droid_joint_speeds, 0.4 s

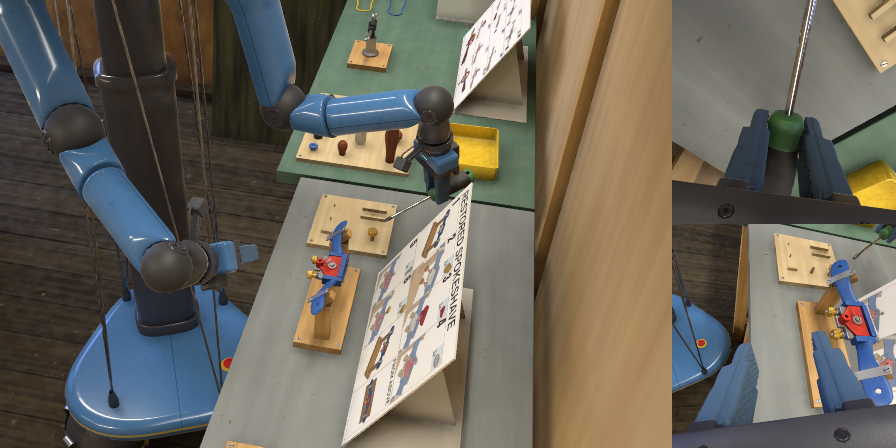R joints -22 45 42 52 -110 42, 496 131 195, -62 55 -56, 37 84 41, 46. L joints 54 7 105 -8 -105 46, 299 573 116, -4 18 -98, -97 -23 0, 27. Torso joints 791. Base. Camera 1532 4 1157, -73 21 -65, 24 97 4

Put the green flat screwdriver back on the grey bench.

[0.00, 0.00, 0.00, 0.00, 0.00, 0.00, 0.52, 0.24, 0.61, -1.18, 0.20, 0.42, 1.57, 1.00, 0.000, 0.000, 0.000, 0.000]
